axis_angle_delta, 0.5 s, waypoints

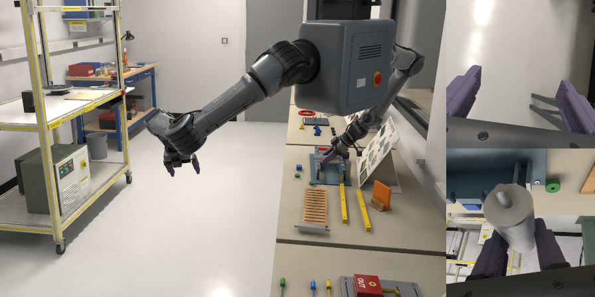R 330 -490 967, 63 23 -75, -55 80 -22, 35. L 529 214 1042, 19 -50 -85, -80 -58 16, 94. Base. Camera -708 1232 1657, 67 -67 -31, -71 -71 0

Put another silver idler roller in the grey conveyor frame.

right position: 4.8 -10.4 -0.7; rotation: -0.86 -0.51 0.05 4.1; gripper: 2.5
left position: 0.0 0.0 0.0
base: 0.0 0.0 0.0
